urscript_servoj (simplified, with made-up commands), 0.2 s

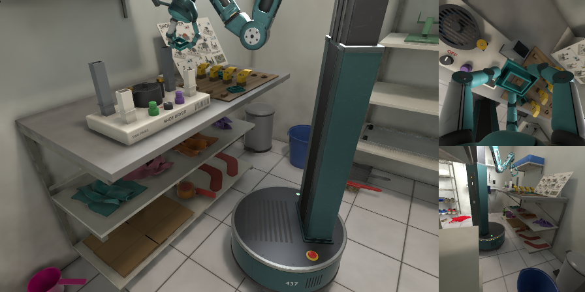R joints 13 13 131 31 -114 112, 465 -65 1041, 30 -27 -91, -41 -90 13, 58, tips 0 -32 151, 35 20 152, -34 20 152. Torso joints 761. Base. Camera 204 947 1199, 10 -86 -50, -99 -10 -2
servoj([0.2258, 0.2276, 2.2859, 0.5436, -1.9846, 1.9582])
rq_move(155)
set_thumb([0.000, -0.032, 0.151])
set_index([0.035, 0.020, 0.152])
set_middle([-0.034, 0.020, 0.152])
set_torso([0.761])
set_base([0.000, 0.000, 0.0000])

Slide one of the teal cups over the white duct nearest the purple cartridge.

servoj([0.1908, 0.2029, 2.2033, 0.5966, -1.9705, 2.1800])
rq_move(180)
set_thumb([0.000, -0.028, 0.150])
set_index([0.020, 0.014, 0.148])
set_middle([-0.020, 0.014, 0.148])
set_base([0.000, 0.000, 0.0001])
